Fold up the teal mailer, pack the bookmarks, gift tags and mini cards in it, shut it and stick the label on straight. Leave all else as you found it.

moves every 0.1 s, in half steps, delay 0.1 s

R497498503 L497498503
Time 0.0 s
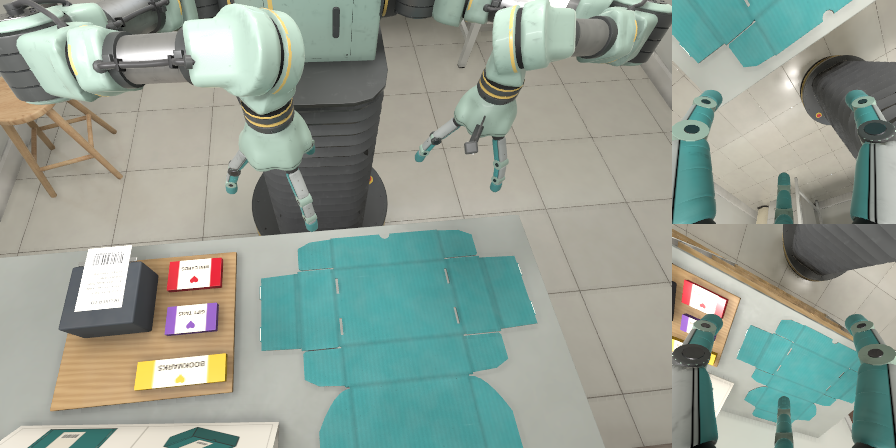C563 R482622330500600500600500506142t500418647i571541647m429541647e414575345 L561637358500600500400500494142t500582647i571459647m429459647e620596390

R497494503 L497494503
R497484503e501488499 L499484501e499488499
R499470501e501474499 L499470501e499474499
R499454501e501458499 L499454501e500458497
R499444501e503448500 L497442503e497446497
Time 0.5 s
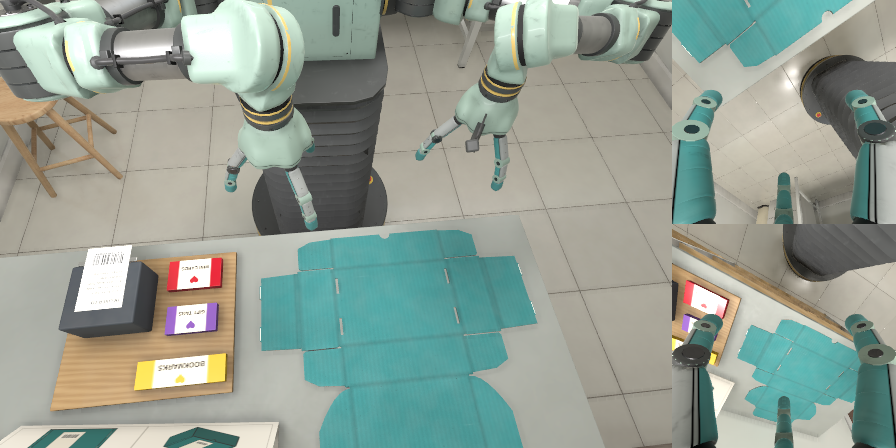C563 R482620330500600500600500506142t500418647i571541647m429541647e414573345 L562635357500600500400500494142t500582647i571459647m429459647e620594390

R497436503e501442501 L497434503e497440497
R497434503e501442501 L497434503e497440497
R497438503e503444500 L497438503e498444496
R499442501e501448499 L499442501e498446496
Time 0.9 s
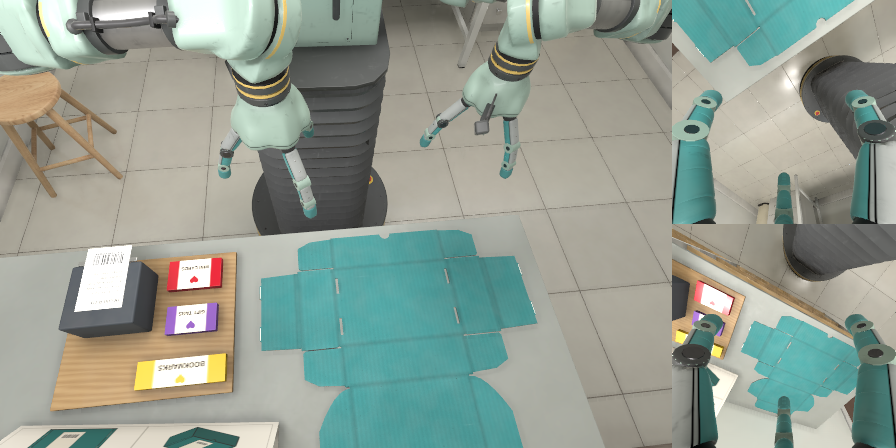C563 R482610330500600500600500506142t500418647i571541647m429541647e414563345 L561625358500600500400500494142t500582647i571459647m429459647e620584390

R499442501e501446499 L497442500e498446496
R497444503e501446499 L499442501e498444496
R497442503e501444499 L497440503e498444496
R497442503e501444499 L497440503e499442499
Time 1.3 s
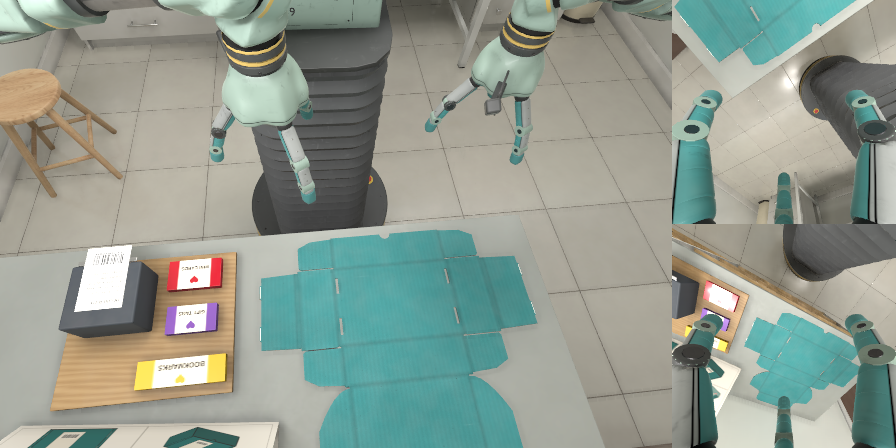C563 R482600329500600500600500506142t500418647i571541647m429541647e414553345 L562615357500600500400500494142t500582647i571459647m429459647e620575390

R497440503e501444499 L497438503e497442497
R497440503e501444499 L497440503e499442499
R497440503e501446499 L497440503e498444496
R497448503e501450499 L497448503e500448497
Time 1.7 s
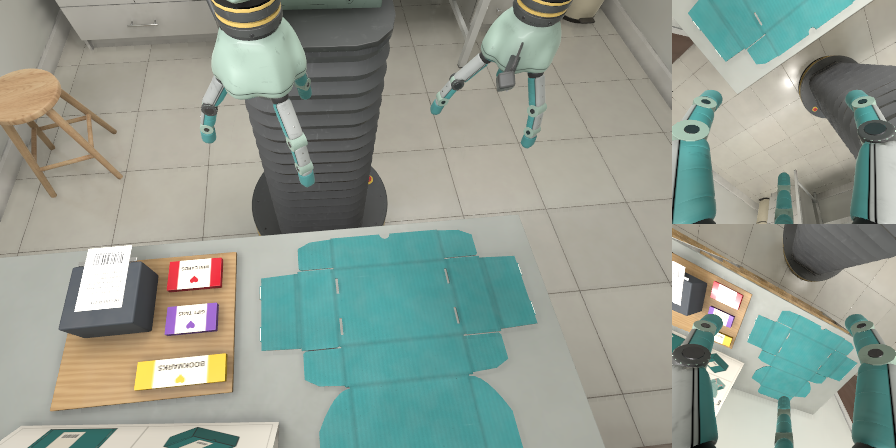C563 R482590330500600500600500506142t500418647i571541647m429541647e414544345 L562605358500600500400500494142t500582647i571459647m429459647e620565390

R497458503e501458496 L497458503e500456497
R499474501 L499474501
hold
hold
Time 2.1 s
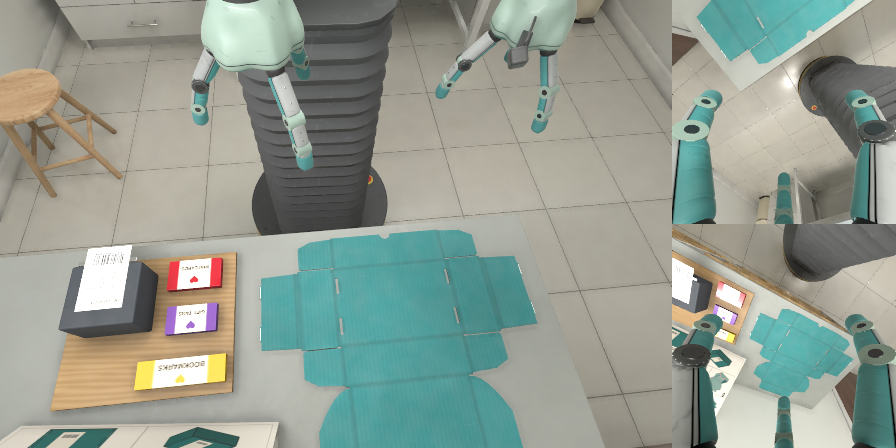C563 R482582330500600500600500506142t500418647i571541647m429541647e414536345 L561597358500600500400500494142t500582647i571459647m429459647e620557390

hold
hold
hold
R496496504 B501501500
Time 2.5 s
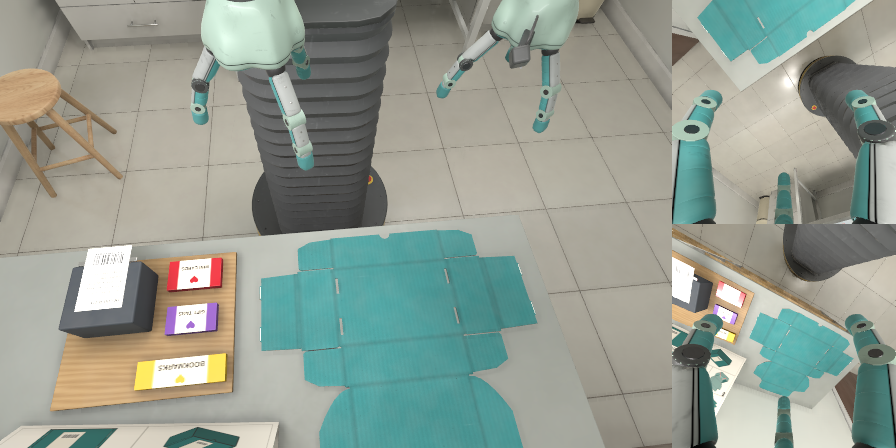C563 R482582329500600500600500506142t500418647i571541647m429541647e414536344 L562597357500600500400500494142t500582647i571459647m429459647e620557391

B505509502
B512522504
B519535507
B524544509
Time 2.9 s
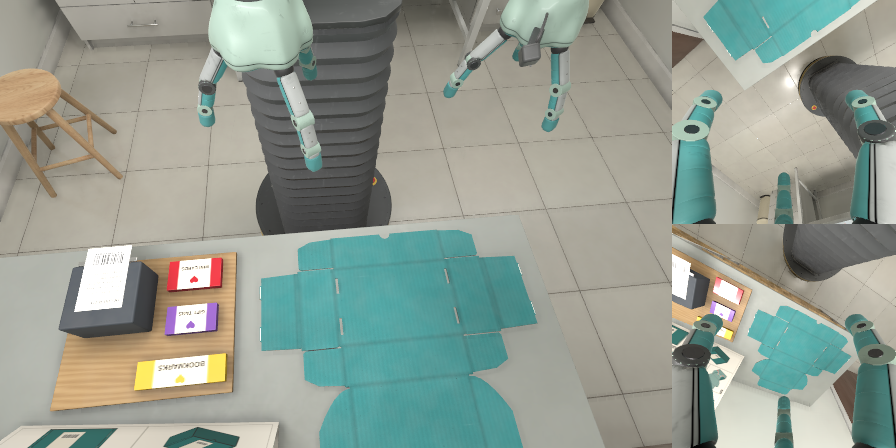C563 R486582328501600500600499507142t500418647i571541647m429541647e419536342 L566596356501600500400501493142t500582647i571459647m429459647e625557389

L517504497 B526548510
B525546509
B520537507
B513524504
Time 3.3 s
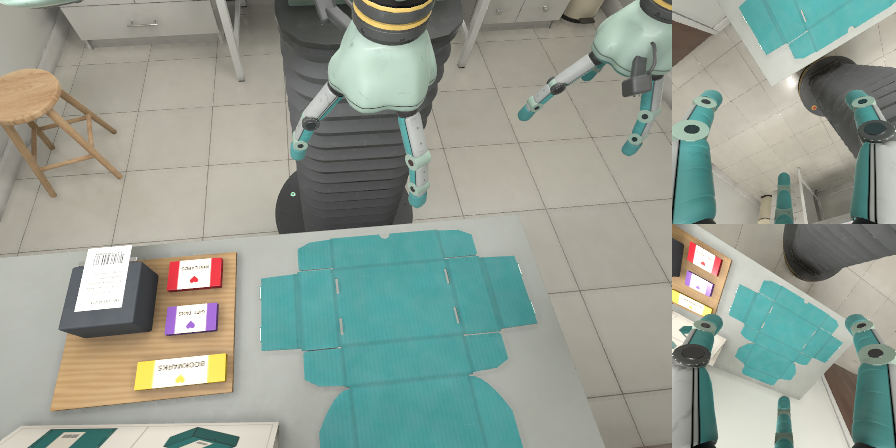C563 R514583316499600501600501510142t500418647i571541647m429541647e442536331 L593598347499600500400499490142t500582647i571459647m429459647e646557384

B505510502
hold
hold
hold
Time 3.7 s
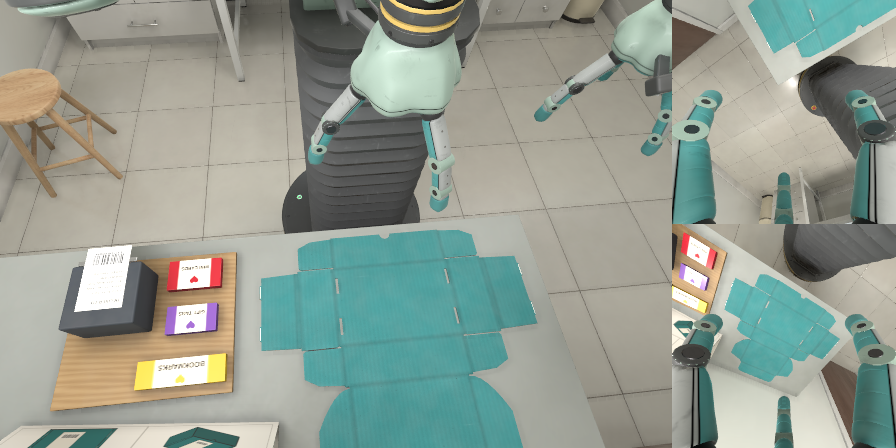C563 R515582316500600500600500510142t500418647i571541647m429541647e447536328 L595597347500600500400500490142t500582647i571459647m429459647e653556381

hold
hold
hold
hold
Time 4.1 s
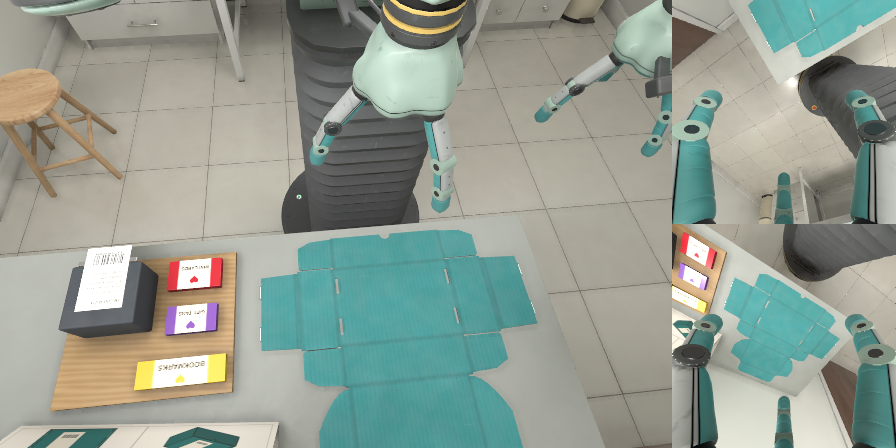C563 R517582315500600500599500510142t500418647i571541647m429541647e449536328 L596598347500600500401500490142t500582647i571459647m429459647e653557382

R490496505
hold
hold
hold
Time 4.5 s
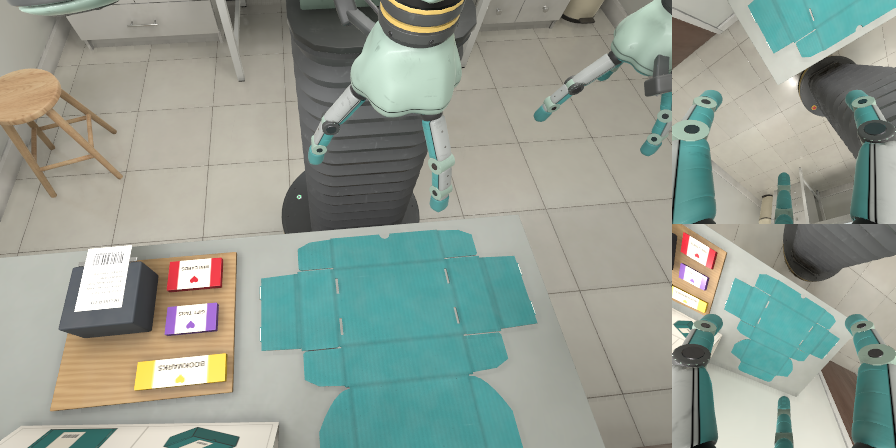C563 R516582316500600500600500510142t500418647i571541647m429541647e448536328 L595597347500600500401500490142t500582647i571459647m429459647e653556382

hold
L499498501
L494498503501500501500
L490500507503500503500
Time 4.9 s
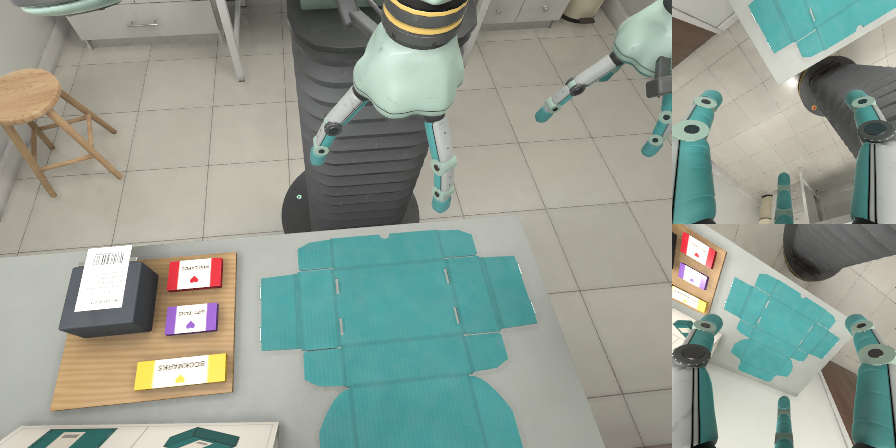C563 R517582316500600500599500510142t500418647i571541647m429541647e449536328 L596597347500600500401500490142t500582647i571459647m429459647e653557382

L486502509503500506500
L485504510506498508500e500504500
L481506512509496511500e500504500
L477508516512496514500e501510499
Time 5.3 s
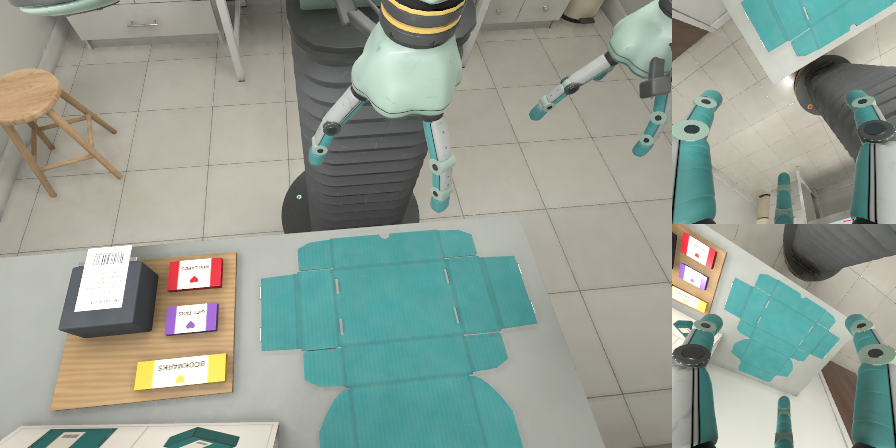C563 R517582316500600500599500510142t500418647i571541647m429541647e449536328 L594598348496600503401497489142t500582647i571459647m429459647e653557382

L471508520513496518500e500510500
L465508520516494521500e503514500
L461510524518492525500e500518500
L454506526522490529500e500518500
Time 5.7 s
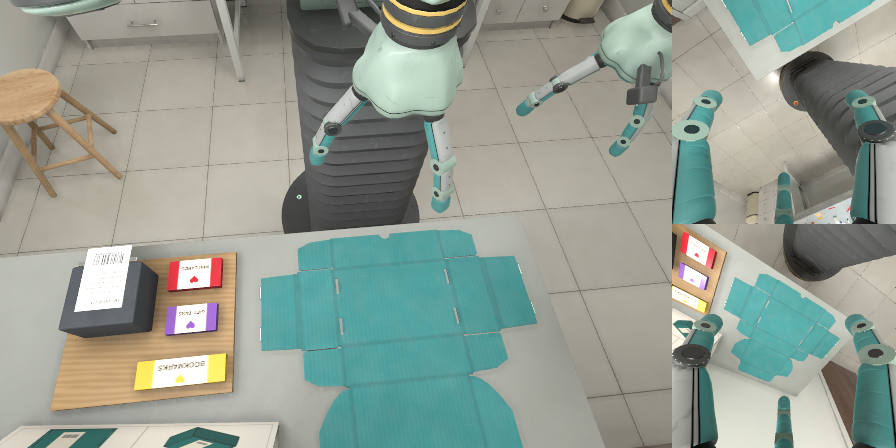C563 R517582316500600500599500510142t500418647i571541647m429541647e449536328 L589600351486598511402488486142t500582647i571459647m429459647e653559383

L450502527525488532500e503518503
L446502529528484534500e502520504
L443492529530482536500e502520504
Re501502501 L440488526533478538500e503520506
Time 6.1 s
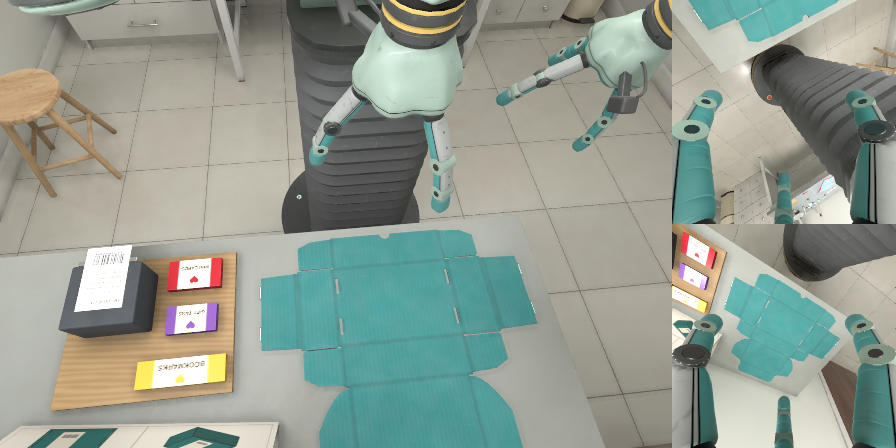C563 R517582316500600500599500510142t500418647i571541647m429541647e449535328 L580601356467591524407473475142t500582647i571459647m429459647e654562383

L437480524537474540500e505524507
L436472519540470542500e505522507
L434462512544466544500e505524510
L435456505548462545500e505524510
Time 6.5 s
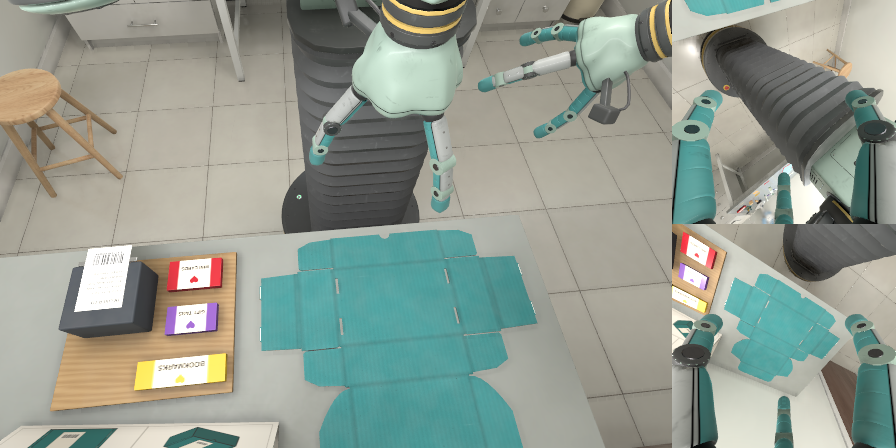C563 R517582316500600500599500510142t500418647i571541647m429541647e449535328 L569597360443574535420460455142t500582647i571459647m429459647e655565385

L437446494553458546500e502524507
L443444482558454546500e505532513
L451436468564452546500e505532513
L461434453567448546500e503530514
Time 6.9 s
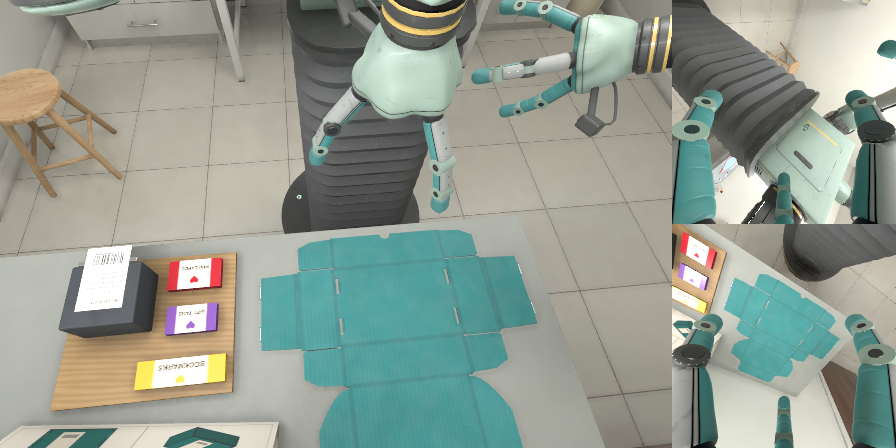C563 R517582316500600500599500510142t500418647i571541647m429541647e449536328 L558588359418544537446462425142t500582647i571459647m429459647e655569386

L474438437572446545500e503526514
L486444421577444544500e503524514
L498452405581444542500
L513464392585442541500
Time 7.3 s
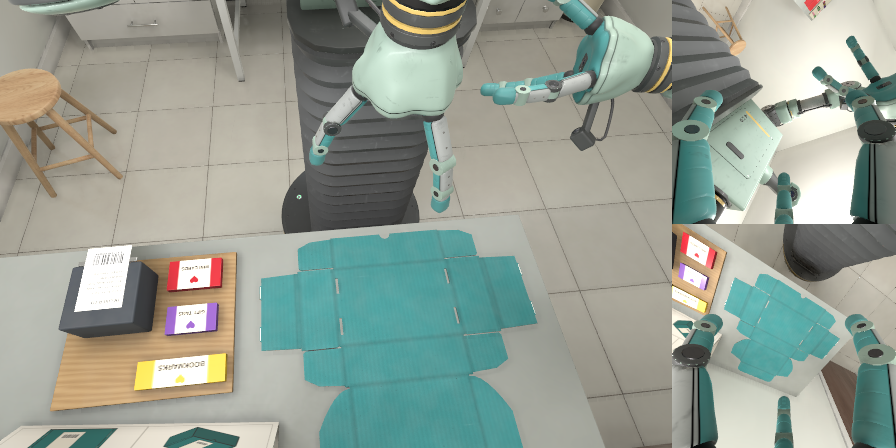C563 R517582316500600500599500510142t500418647i571541647m429541647e449535328 L554577347402509519480491402142t500582647i571459647m429459647e656573389

L527480380586442539500
L537496368584440539500
L546512357579436535500e497524503
L551526351570434530500e493518490
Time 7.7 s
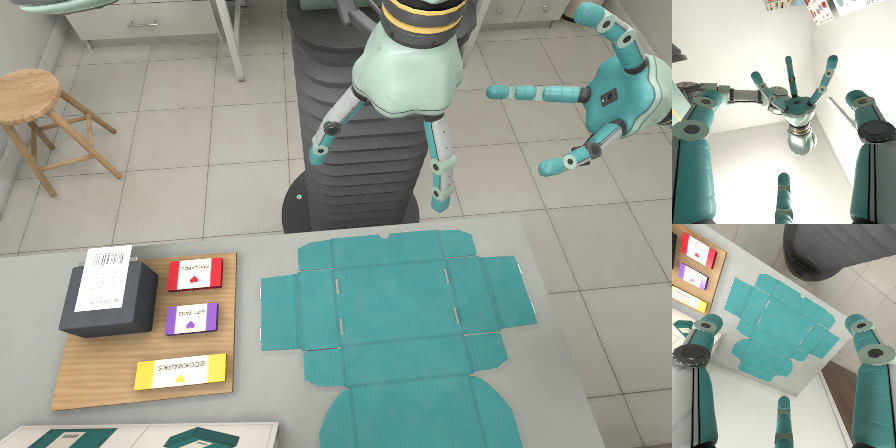C563 R517582316500600500599500510142t500418647i571541647m429541647e449535328 L558573325403485483510538408142t500582647i571459647m429459647e657578392

L550538352562436522500
L547550361554438512500
L546558374550442505500
L547568388548446501500
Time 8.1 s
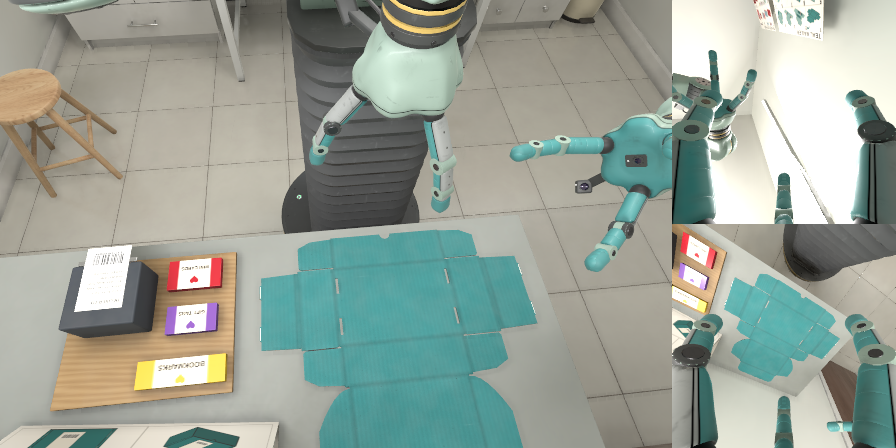C563 R517582316500600500599500510142t500418647i571541647m429541647e449535328 L567580298418488444533570437142t500582647i571459647m429459647e655581390

L546576403548450498500
L542584419549456497500e480516465
L537590436552460494500
L532596453553464492500
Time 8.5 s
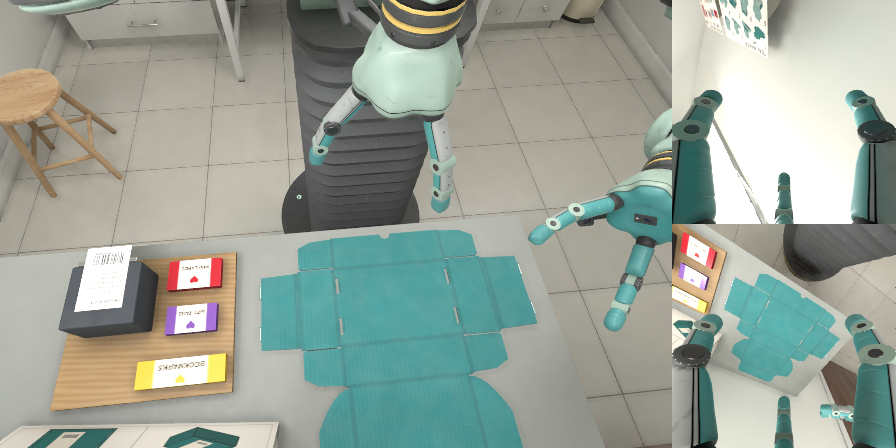C563 R517582316500600500599500510142t500418647i571541647m429541647e449535328 L576595281437508422547584471142t500582647i571459647m429459647e653584385

L529596469552468491500e479516470
L525596482552474491500e481518474
L521594495549478491500e481516474
L517590505549482491500e481514474
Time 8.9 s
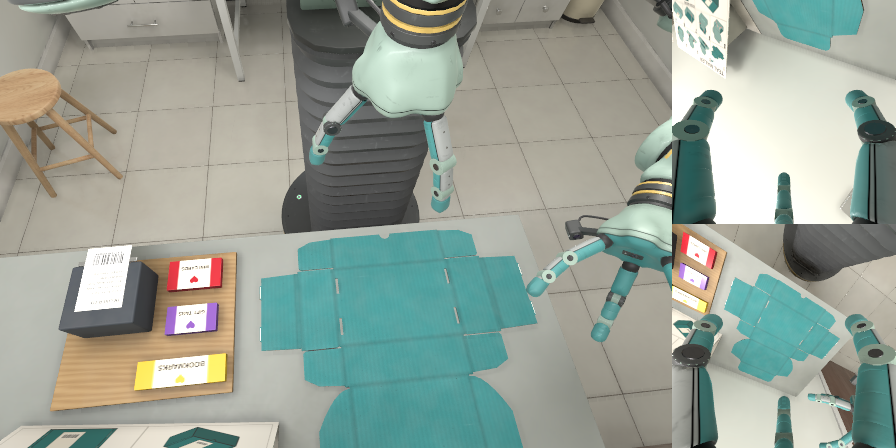C563 R517582316500600500599500510142t500418647i571541647m429541647e449535328 L582612275452535419553585506142t500582647i571459647m429459647e650587381

L512582514546486491500e482512475
L506574520544488491500e482510475
L504568525541492491500e482512478
L500560530538494491500e482510478
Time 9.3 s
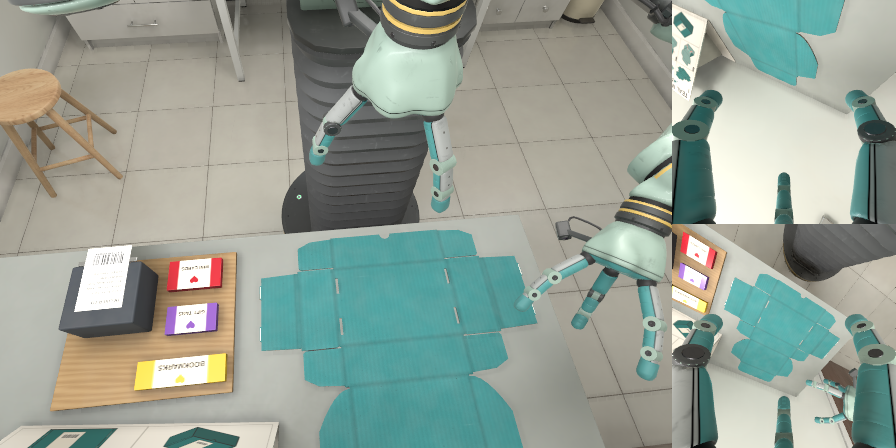C563 R517582316500600500599500510142t500418647i571541647m429541647e449535328 L585628277461558428555577533142t500582647i571459647m429459647e647589378

L498552531537496493500e484508479
L498546531531498493500e485508481
L497538530528500493500e485510484
L497530527524500495500e487508485
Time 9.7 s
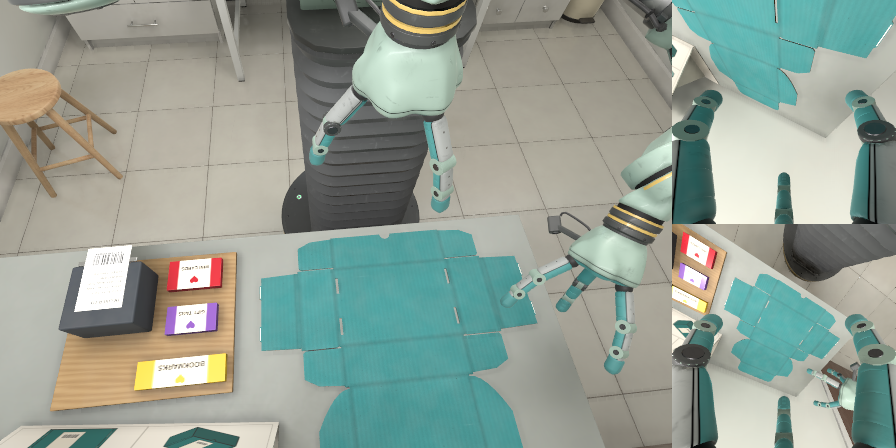C563 R517582316500600500599500510142t500418647i571541647m429541647e449535328 L585638282466573441557566548142t500582647i571459647m429459647e645590375

L497524524521500495500e488506486
L497520521517500497500e490504488
L495514517513500498500e491504489
L495506512507500498500e493502490
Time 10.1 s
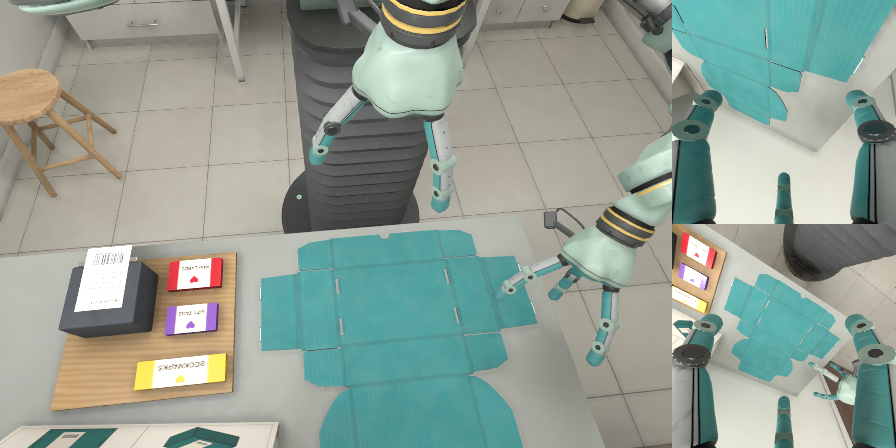C563 R517582316500600500599500510142t500418647i571541647m429541647e449535328 L585643286467580450559559556142t500582647i571459647m429459647e644591374

L496502507504500498500e493502490
Le496504496
hold
hold
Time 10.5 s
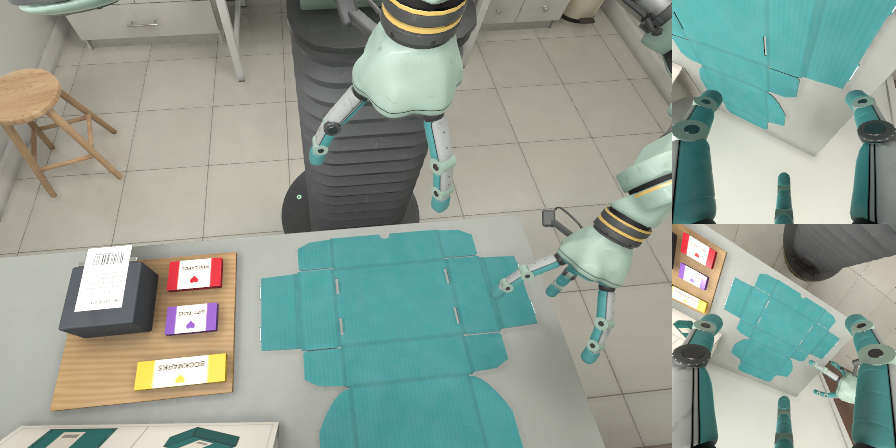C563 R517582316500600500599500510142t500418647i571541647m429541647e449535328 L585644287468582452559557557142t500582647i571459647m429459647e643592373

hold
hold
hold
L497496503
L496494504
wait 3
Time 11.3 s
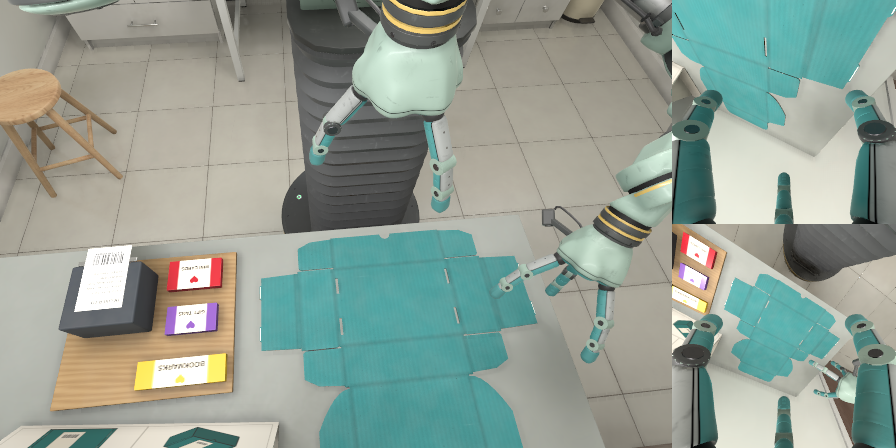C563 R517582316500600500599500510142t500418647i571541647m429541647e449535328 L585643287468582452559557557142t500582647i571459647m429459647e643592374

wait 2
R499500504501498499500
R499502507504496496500
R503504511505492494500
R506506514510488493500e497510497
R509506517512486490500e497510497
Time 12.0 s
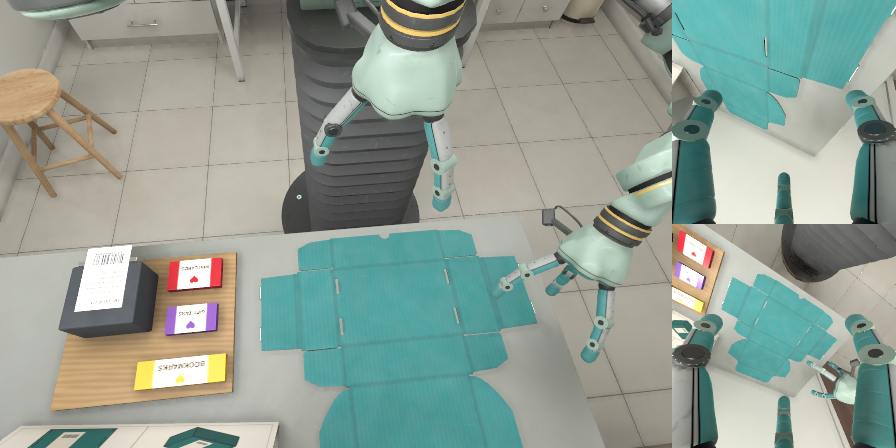C563 R517583316501600502599498512142t500418647i571541647m429541647e448536328 L585643287468582452559557557142t500582647i571459647m429459647e643592374

R512508519515484487500e494512497
R515510525516482482500e491522495
R518510528519478479500e491524495
R521508530522476474500e490528493
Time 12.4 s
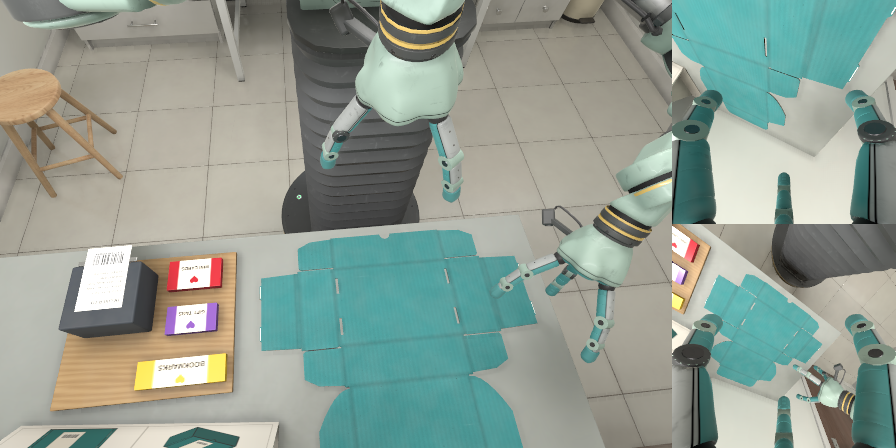C563 R520585319508599510597490521142t500418647i571541647m429541647e447538327 L585643287468582452559557557142t500582647i571459647m429459647e643592374

R524506533524474471500e490532493
R530502536526474466500e488530495
R531498537526476464500e488534495
R535494538525476458500e486538495
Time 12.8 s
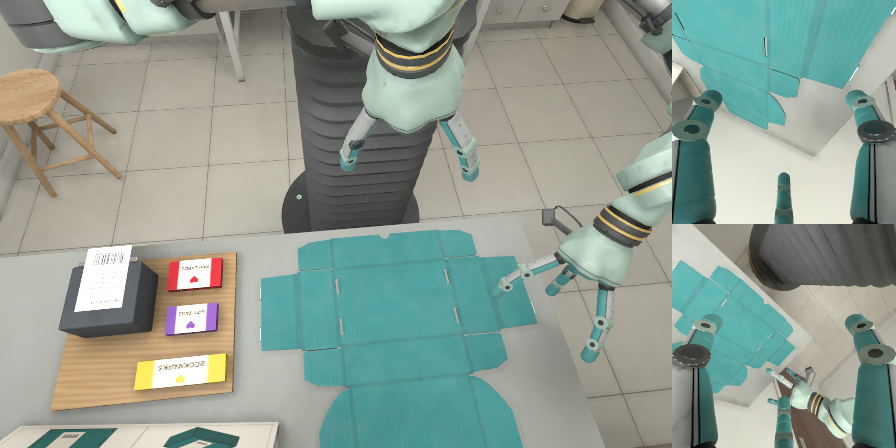C563 R525586325521594526590471532142t500418647i571541647m429541647e445543326 L585643287468582452559557557142t500582647i571459647m429459647e643592374

R537486537528478452500e481538496
R538480535529480448500e481540496
R539472531528484444500e484542496
R541464527527490441500e480548498
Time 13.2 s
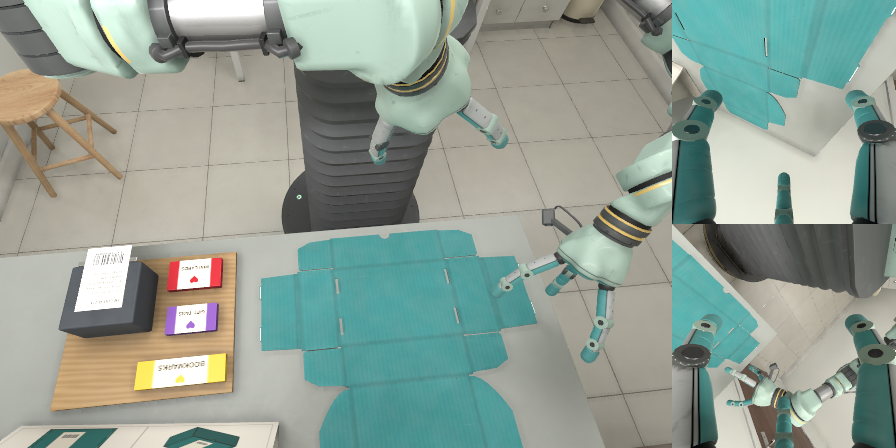C563 R532584331539581543574444537142t500418647i571541647m429541647e442549326 L585643287468582452559557557142t500582647i571459647m429459647e643592374

R542456517529494437500e479552499
R540446507529500434500e477552501
R537440493527508432500e479548502
R532436478524516433500e477550504
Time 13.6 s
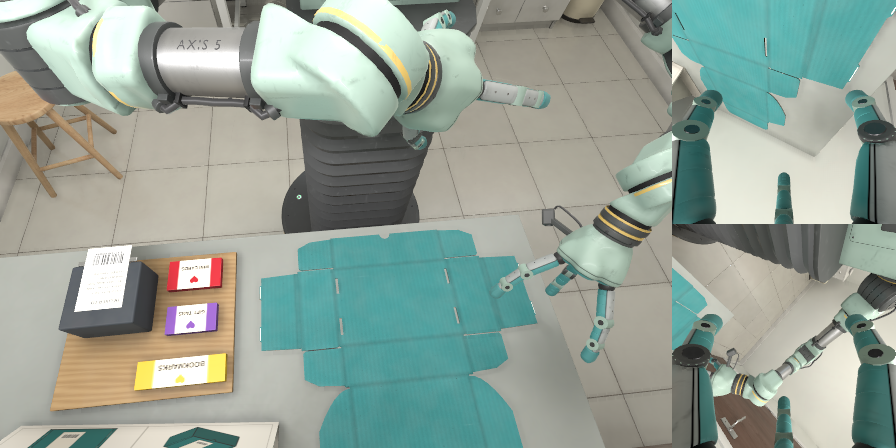C563 R540577335561554557547417529142t500418647i571541647m429541647e439556326 L585643287468582452559557557142t500582647i571459647m429459647e643592374

R527436459526524434500e476556505
R522436441524532435500e473556508
R513442425526540440500e475558509
R502452407525546444500e478554509
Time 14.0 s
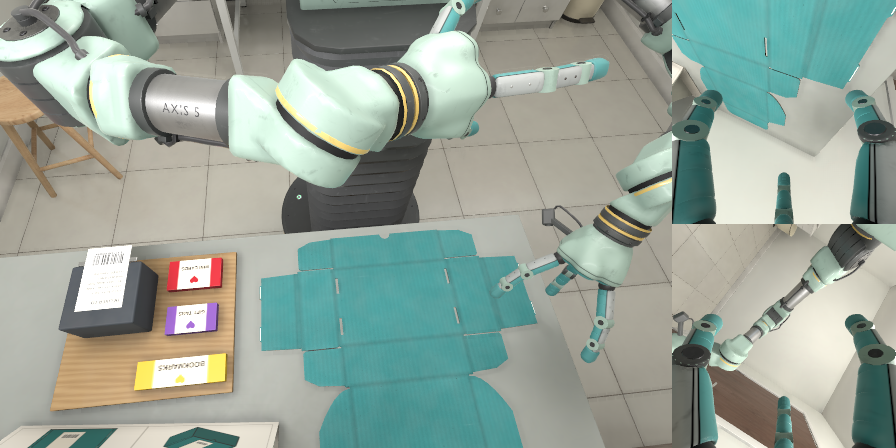C563 R546565329582518554514402512142t500418647i571541647m429541647e434564327 L585643287468582452559557557142t500582647i571459647m429459647e643591374

R493464390526554451500e475554512
R482480375527560459500e476556514
R472498365527564468500e478558515
R461520357530566476500e475554518
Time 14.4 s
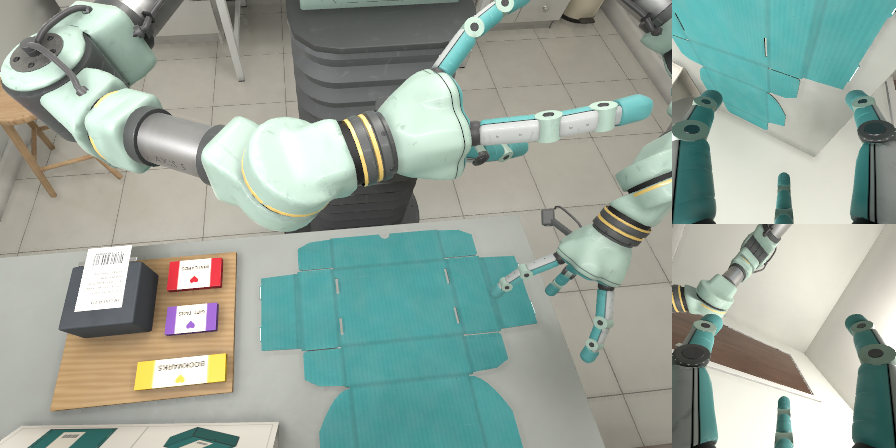C563 R547557310595485527485401498142t500418647i571541647m429541647e430573329 L585643287468582452559557557142t500582647i571459647m429459647e643592374

R451546356532568486500e477556519
R441572358534566496500e475550521
R433594367536564506500e475552524
R426614380539560514500e475546524
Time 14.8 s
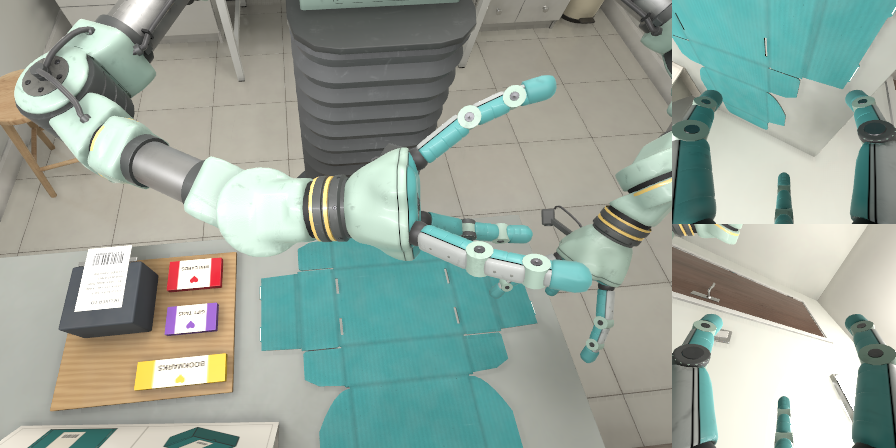C563 R539563284596474486472404489142t500418647i571541647m429541647e425582333 L585643287468582452559557557142t500582647i571459647m429459647e643592374

R421632397542556520500e477546525
R418646415545548525500
R415652435548540528500
R416652455551534528500e478530523
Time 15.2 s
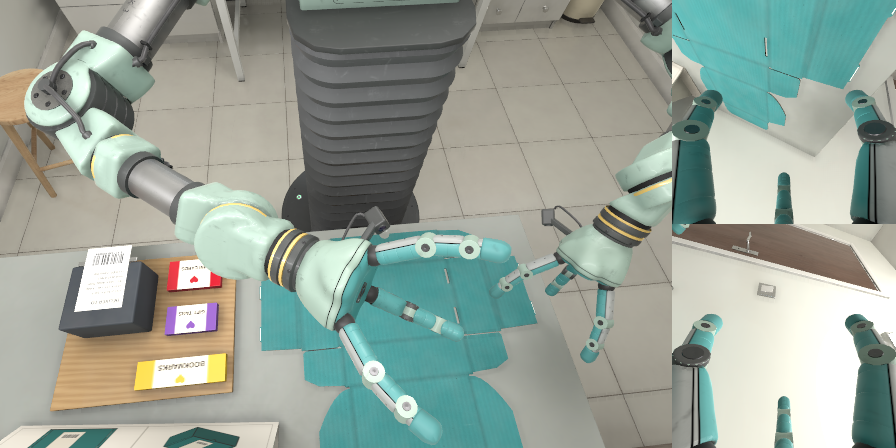C563 R526585264587491451476406476142t500418647i571541647m429541647e420589337 L585643287468582452559557557142t500582647i571459647m429459647e643592374

R418646473552528526500e480526522
R423636492553520525500e480522522
R428622507553514519500e481512518
R434606521554510515500e481510518
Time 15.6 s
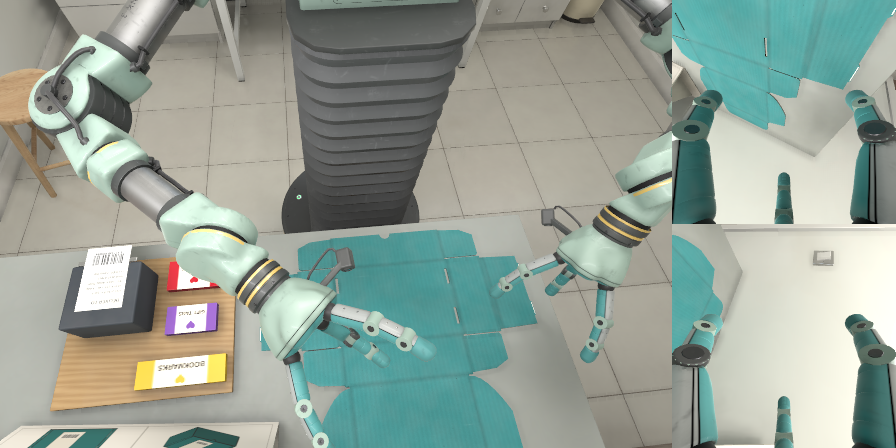C563 R512612257576520438484414452142t500418647i571541647m429541647e416594342 L584643287468582452559557557142t500582647i571459647m429459647e643592374

R440590529553508511500e484506515
R448574536551504507500e485504513
R453558539550502502500e486502512
R459544541547500500500
